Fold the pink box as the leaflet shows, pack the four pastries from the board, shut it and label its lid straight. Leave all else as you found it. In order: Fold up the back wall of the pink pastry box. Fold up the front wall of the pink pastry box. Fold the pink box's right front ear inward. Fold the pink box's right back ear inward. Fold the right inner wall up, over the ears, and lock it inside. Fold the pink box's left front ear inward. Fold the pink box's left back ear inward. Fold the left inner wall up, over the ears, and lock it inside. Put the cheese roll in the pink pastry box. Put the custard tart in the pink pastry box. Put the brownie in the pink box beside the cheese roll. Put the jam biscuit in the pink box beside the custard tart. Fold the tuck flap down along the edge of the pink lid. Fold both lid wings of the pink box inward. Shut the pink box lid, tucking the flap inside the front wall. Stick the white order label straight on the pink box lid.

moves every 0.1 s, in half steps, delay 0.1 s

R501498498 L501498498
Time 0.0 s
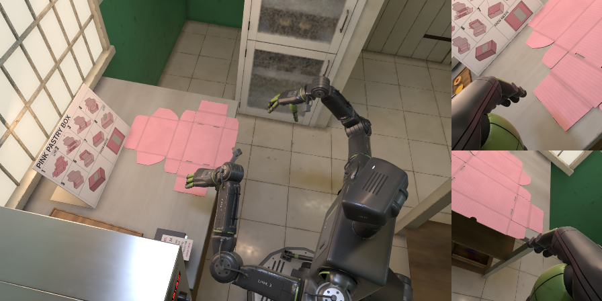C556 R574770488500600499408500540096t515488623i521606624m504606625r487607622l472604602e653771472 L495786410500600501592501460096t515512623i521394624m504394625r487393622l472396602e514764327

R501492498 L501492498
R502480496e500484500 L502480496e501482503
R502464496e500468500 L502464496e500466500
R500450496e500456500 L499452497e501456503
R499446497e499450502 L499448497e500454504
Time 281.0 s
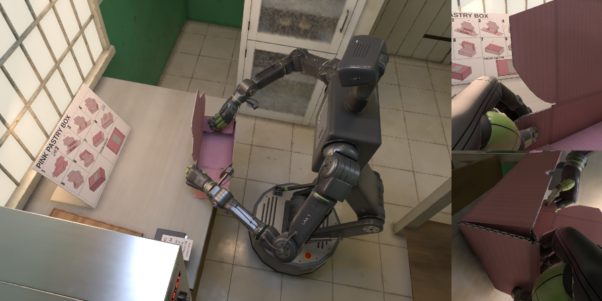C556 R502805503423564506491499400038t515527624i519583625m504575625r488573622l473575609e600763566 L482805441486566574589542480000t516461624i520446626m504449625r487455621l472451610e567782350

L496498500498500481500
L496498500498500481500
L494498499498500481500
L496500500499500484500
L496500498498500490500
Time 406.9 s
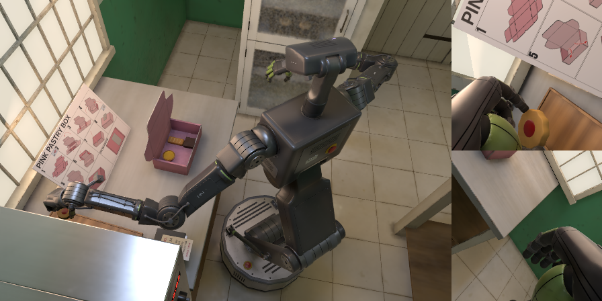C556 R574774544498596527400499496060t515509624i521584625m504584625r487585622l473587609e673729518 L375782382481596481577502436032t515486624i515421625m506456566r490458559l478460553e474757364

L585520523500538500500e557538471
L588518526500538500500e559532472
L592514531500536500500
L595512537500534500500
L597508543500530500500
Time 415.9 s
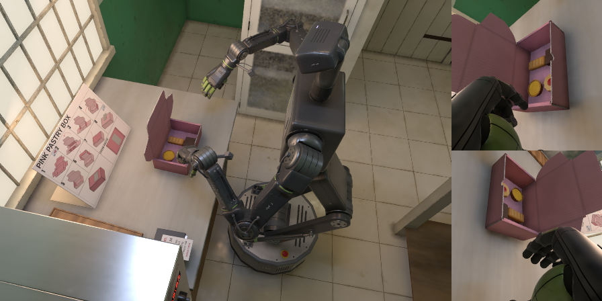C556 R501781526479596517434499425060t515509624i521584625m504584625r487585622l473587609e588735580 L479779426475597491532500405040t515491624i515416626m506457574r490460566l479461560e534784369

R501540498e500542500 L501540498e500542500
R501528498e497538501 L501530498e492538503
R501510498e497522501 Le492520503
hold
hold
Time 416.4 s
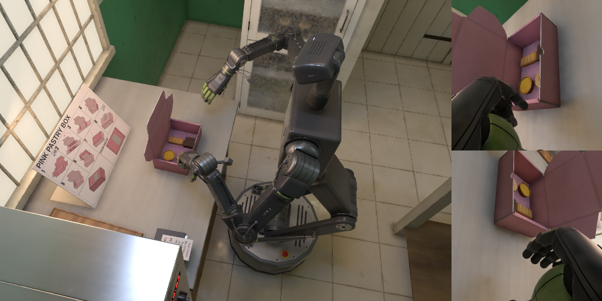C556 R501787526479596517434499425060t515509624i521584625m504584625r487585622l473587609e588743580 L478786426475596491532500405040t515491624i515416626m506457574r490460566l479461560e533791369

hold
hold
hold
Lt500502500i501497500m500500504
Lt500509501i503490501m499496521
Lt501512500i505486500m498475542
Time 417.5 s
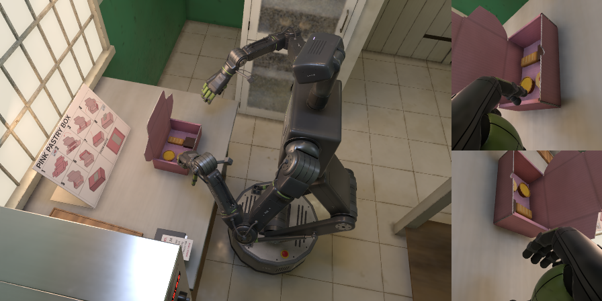C556 R501787526479596517434499425060t515509624i521584625m504584625r487585622l473587609e588742580 L479786426475597491532500405096t516509624i523395624m506396625r490460566l479461560e533791369

Lm500497500
Ri500502500
Rt500494501i500507501m500504501r500501500l500501500 Lt500501500
Rt500487501i500513501m500511501r500507501l500504499
Rt500484500i500518499m500518500r500511500l500509497
Rt500485498i500511499m500517499r500515499l499514495
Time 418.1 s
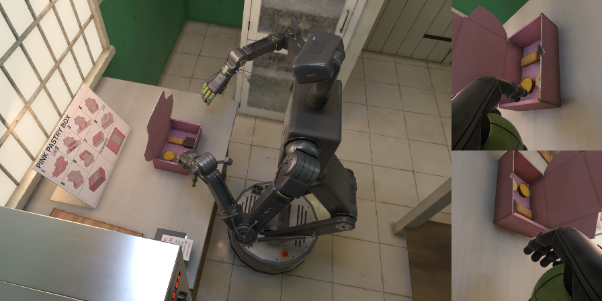C556 R501787526479596517434499425085t515497625i521598626m504595626r487592623l473591608e588742580 L479786426475597491532500405096t515512623i523395624m506394625r490460566l479461560e533791369

Ri500507498r500515499l499513494
hold
hold
hold
Rl501500500 Le497490480
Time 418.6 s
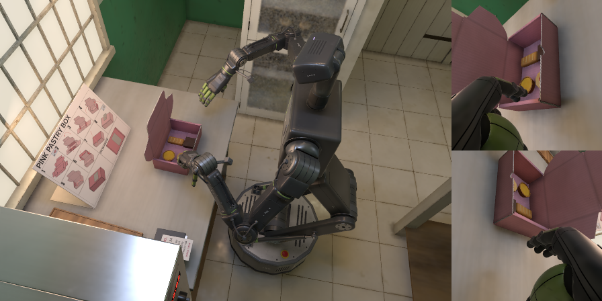C556 R501787526479596517434499425096t515488623i521605624m504606625r487607622l472604602e588742580 L479786426475597491532500405096t515512623i523395624m506394625r490460566l479461560e533791369

Le490470450
Le484456434
Le484450434
Rl499500500 Le486446439
Le486442444
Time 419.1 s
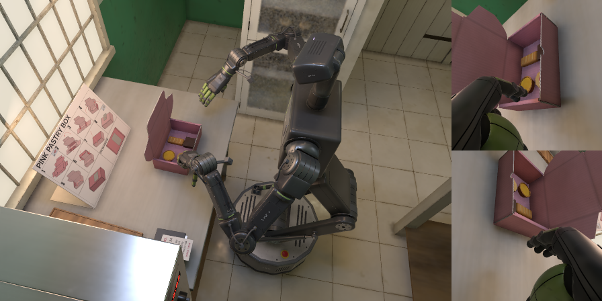C556 R501787526479596517434499425096t515488623i521605624m504606625r487607622l472604602e588742580 L479786426475596491532499405096t515512623i523395624m506394625r490460566l479461560e529779353

Le486440448
Rl500501500 Le487440455
Le489448465
L502498496
hold
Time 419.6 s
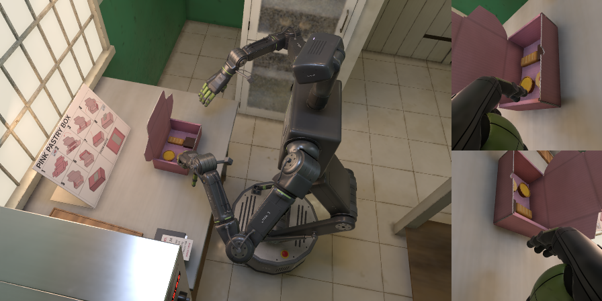C556 R501787526479596517434499425096t515488623i521605624m504606625r487607622l472605602e588743580 L479786426475597491532499405096t515512623i523395624m506394625r490460566l479461560e526766343

hold
R486474479494514504500t500504501i500494501m500495500r500495500l500497502 L491498500511492492500t500494502i500504501m500505500
R468452461488528505500t500511501i500483501m500487500r500488500l500491505 L483498498520484483500t500486502i500511501m500512500
R463444454486532506500t500513501m500487500r500488500 L479498496523482480500t500487501i501513501m500512500
R464444452486532506500t500513500i500487500m500488500r500489500l501491504 L479498496523482480500t500490500i501511500m500512500
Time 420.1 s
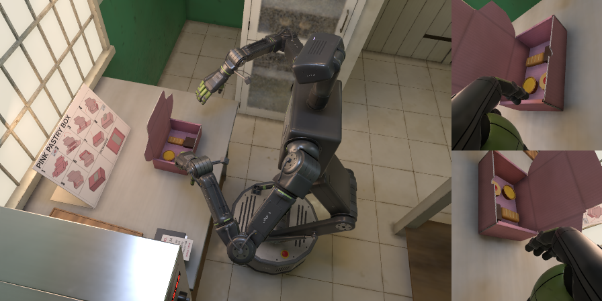C556 R495779519478597513423491437080t515498624i521591625m504595625r487596622l472597606e580746578 L476786426486599501541507409080t515500625i523406626m506404625r490460566l479461560e527767343

R465442453487532507500t500512500i500487500m500488500r500488500l501490503 L479498498525480481500t500492499i500510500m500512500
R464444455487532507500t500513500i500486500m500488500r500488500l500490502 L481498497524480483500t500490500i500510500m500512500
R464444455486532506500t500513500i500488500m500488500r500488500l500486501 L481498497522482482500t500488500i500511500m500512500
R464444455486532506500t500511500i500495500m500489500r500488500l500487500 L481498497523482480500t500489500i500510500m500512500
R464446455487532507500t500508500i500497500m500495500r500495500l500495500 L480500499523482480500t500490500i500512500m500512500
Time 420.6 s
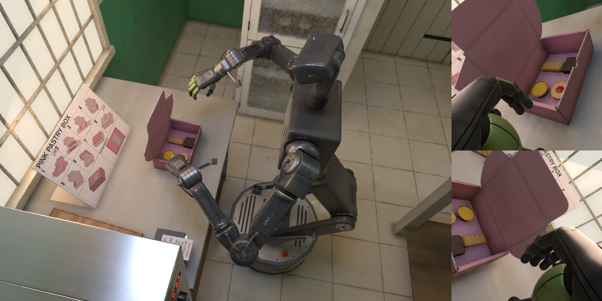C556 R485764507476597508408480465043t515517624i521573625m504577625r487578622l473578609e560751570 L470786426502597523558517421048t515485625i524422626m506423626r490460566l479461560e530769343

R464446455487532507500t500502500m500496500r500495500l500496500 L483500498522482482500t500491500i500506500m500505500
R466444456486532506500t500499500i500501500m500500501 L483500498522482482500t500497500i500505500m500504500
R467444454486532506500t500506499i500497500m500497500l500498500 L483500498523482480500t500492500i500507500m500505500
R465446453487530507500t500502500i500499500m500499500 L482500500523480480500t500491500
R463446454487530507500t501507499i500496500m500497499 L482500500524480483500t500495500i500507500m500506500
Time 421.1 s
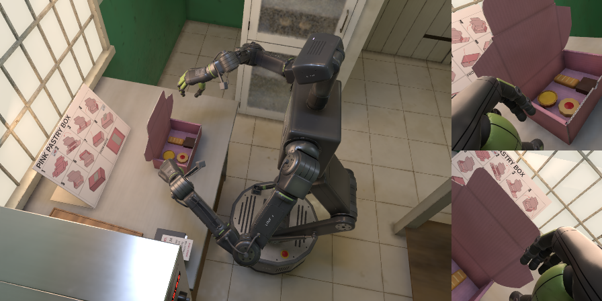C556 R474750494472596503404472497034t515523624i521571625m504572625r487573622l473575609e538749554 L465786427514588545575521437025t515473625i524434626m506433626r490460566l479461560e532773344

R455448452487530507500t500499500i500501500m500500499e435466433 L484502501524482483500t500498500i500502500m500502500
R443452449487528507500m500501500 L487502503524482483500t501492497i499506498m500505498r500500499l500500499
R431466451491520504500m500501500 L490504506526482484500t500497500i500501500m500502500r501500500l500501500
R421482453495512502500 L491504509526482484500t500493498i500504499m500504499r500500499l500500499
R415496455 L495506513527482487500t501489497i499506498m500506498r500500497l500500498
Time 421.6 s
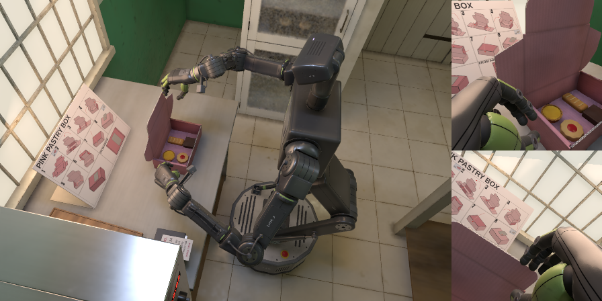C556 R456739480469595500407470521035t515522624i521572625m504572625r487573622l473575609e523740535 L461787429517571568587521456013t515467624i524439625m506438625r490460566l479461559e536779347

R419502461 L499508515527482487500t500502500i500499500m500499500r500500501l500500501
R452502480 L503510520528484489500t499506502m500497501l500500501
R487500495500500504500 L508512524529484492500r500500502
L512512529530482493500
L513512531530482495500t500501500
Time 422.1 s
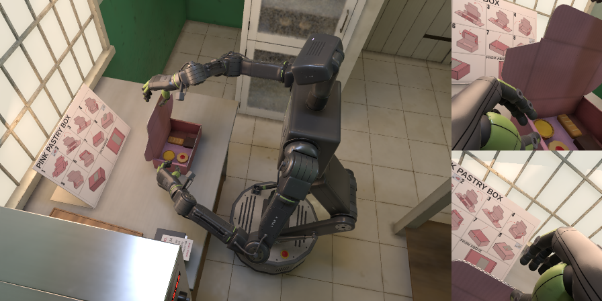C556 R445740474468595501408468522035t515522624i521572625m504572625r487573622l473575609e519738527 L462789435511548587595521477016t515469624i524438625m506437625r490460566l478461559e545788352

L511516530530482495500
L511516528530484495500
L508508515517490497500
L504500506
L504498502500500500500
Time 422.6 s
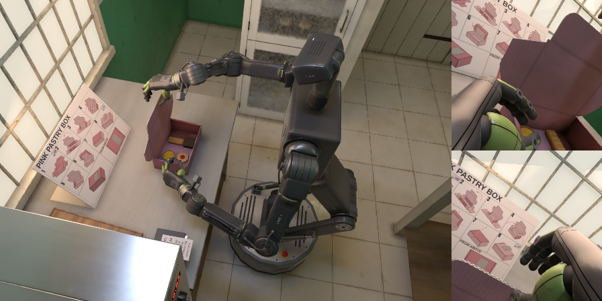C556 R445740474468595501408468522035t515522624i521572625m504572625r487573622l473575609e519739527 L463792440502530595597521491016t515469624i524438625m506437625r490460566l478461559e553795359

hold
hold
hold
R503496504 L503496504
hold
L503496504
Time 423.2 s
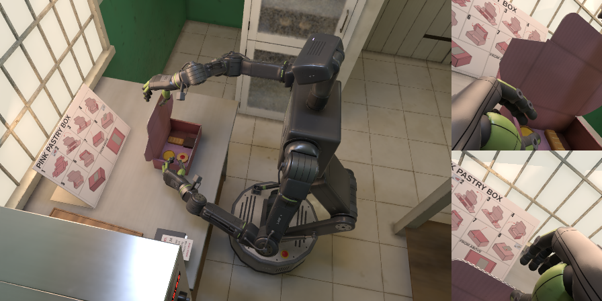C556 R445740474468595501408468522035t515522624i521572625m504572625r487573622l473575609e519739527 L463792440502530595597521491016t515469624i524438625m506437625r490460566l478461559e553795359

R503498504
hold
hold
R504512502t500503500i500499500r500497500l500497500 L506512514
R504524502t501512498i499494499m500498500r500495500l500495500 L511524523
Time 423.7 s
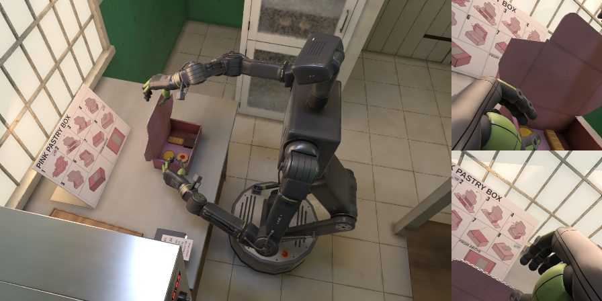C556 R445741475468595501408468522035t515522624i521572625m504572625r487572622l473574609e519739528 L464793442502530595597521491016t515469624i524438625m506437625r490460566l478461559e553796360

R501530503t500504500i500496500m500496500 L509524518
R502530501t500502501i500497501r500495500l500495500 L504516509
R504530502t499500501i500497500m500496500e505512507 L503508504
R504526502i500496500m500496500
R502516501t500501500i500498500m500500501
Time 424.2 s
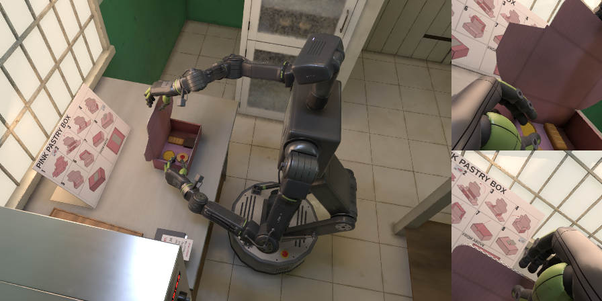C556 R445749475467595501408468522022t515529624i521565625m504567625r487565622l473568609e521744529 L464797444502530595597521491016t515469624i524438625m506437625r490460566l478461559e555797363

R502506501t501509498i500495499m500499500 Lm500501500
Rt500499500i500501500
Rt501506498i500496499m500497499r500495500l500495500
Rt500501501i500497501m500496500 Lm500501500
Rt500501501m500496501r500494500l500495500
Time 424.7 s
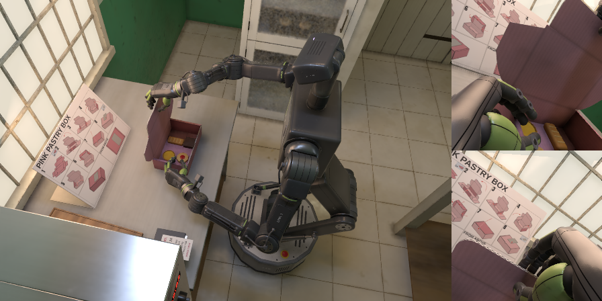C556 R445750475468595500408468522014t516534623i521561625m504564625r487562622l473564609e521744529 L464797444502530595597521491016t515469624i524438625m506437625r490460566l478461559e555797363

Rt499500501i500497500m500496500r500494500l500495500
Rt499503500i500494500m500495500r500494500l500495500
Rt500504500m500495500r500494500l500495500 Lm500501500
Rt500504500i500495500m500495500r500495500l500495500
Rt500504500i500494500m500495500l500495500
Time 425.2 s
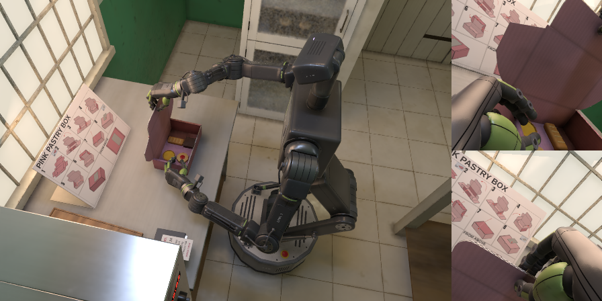C556 R445750475468595500408468522004t515536624i521555626m504557625r487553622l473557609e521744529 L464797444502530595597521491016t515469624i524438625m507437626r490460566l478461559e555797363

Rt500499500m500495500r500499499l500499500
Rm500495500
Rt502516494i499492496m500497498r501497499l500498499
Rt504531486i498485493m500495496r501496499
Rt506541478i498480489m501493495r501495498
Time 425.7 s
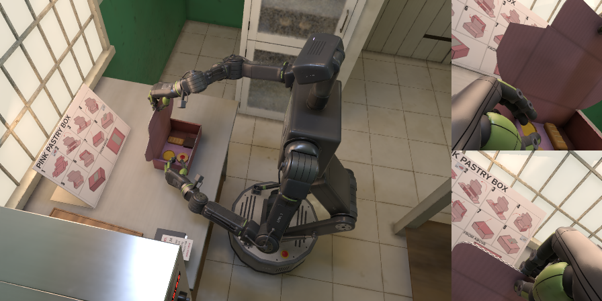C556 R445750475468595500408468522000t515536624i519550625m504551624r488551622l472554609e521744529 L464797444502530595597521491016t515469624i524438625m507437626r490460566l478461559e555797363

R503498504500500500500
Ri501480490r501495498l501498500 Lm499502499
Rt505537479i499479489m500492496r501494497
R502496501t505537480l500497499
R502496501501500503500
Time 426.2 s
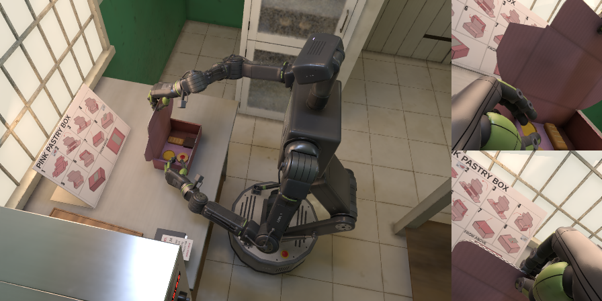C556 R445751475468595501407469521000t515539624i521550625m505551624r488552622l473554609e521744529 L464797444502530595597521491016t515469624i524438625m506438625r490460566l478461559e555797363

R504498500501500507500
R502500501503502520500
R495502502504502531500
R492504503506500532500 Lm500501500
R494504504507500526500
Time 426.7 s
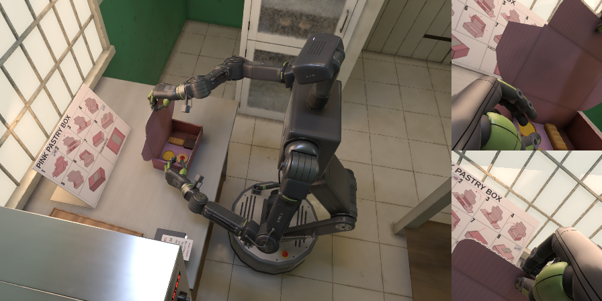C556 R443751475451587504415451519000t515539624i520551626m505552624r488551621l472555609e523748532 L464797444502530595597521491015t515469624i524438625m506438625r490460566l478461559e555797363

R492508503503502520500
R489510504502502514500 Lm500499500
R492514503502502514500
R496518503504502518500 L500498500
R499524502504502522500
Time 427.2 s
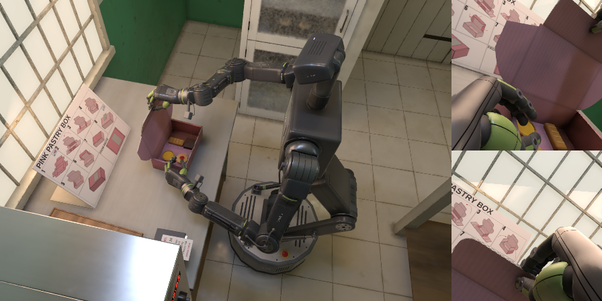C556 R441752476438578507424438517000t515540624i521552626m505552624r488552621l472555609e525752533 L464797444502530595597521491016t515469624i524438625m506438625r490460566l478461559e555797363

R502528501503502524500
R504532500503502521500t504535481i498477488m500492496l501496499e514526507
R504534500504500518500
R504536500503500515500
R507538499502502514500
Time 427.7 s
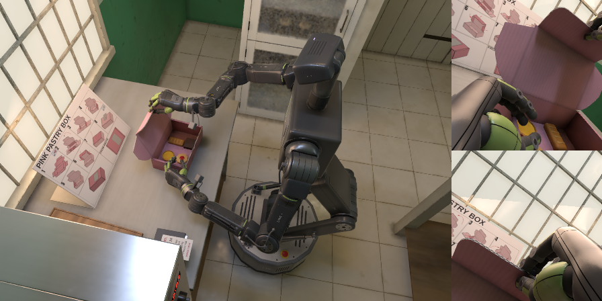C556 R441757476424564510438423514000t515540623i521552626m505552624r488552621l473552609e529758535 L464797444502530595597521491016t515469624i524438625m506438625r490460566l478461559e555797363

R507542499503502515500
R507544499504500518500
R506544501503500520500
R506546501504500522500
R506544501505500525500
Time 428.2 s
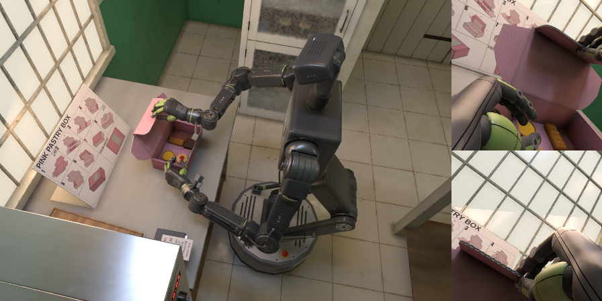C556 R442765475412547513455412510000t515539624i521551626m505552624r488551621l473551608e533767535 L464797444502530595597521491016t515469624i524438625m506438625r490460566l478461559e555797363

R507544499506500528500e513526488
R507544499505500525500e509522487
R507542499504500522500e508522484
R507534499502498510500
R504524500498498499500
